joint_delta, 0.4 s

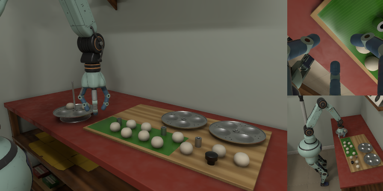R joints -12 27 121 -2 28 79, 398 91 98, -1 0 -100, 42 -91 -1, 53, tips 0 -35 147, 30 18 146, -30 17 146. Torso joints 312. Base. Camera -65 -573 362, 72 64 -26, 66 -75 -1

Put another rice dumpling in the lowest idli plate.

R637521473512507278499t500500500i500500500m500500500
